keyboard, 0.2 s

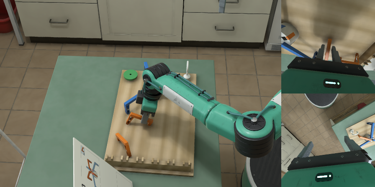R 293 915 1341, 0 100 0, -42 0 -91, 110. L -19 1139 973, -21 98 2, -11 0 -99, 25. Camera 2032, -2 72 69, 100 3 0

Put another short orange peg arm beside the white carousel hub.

L> a2 f8
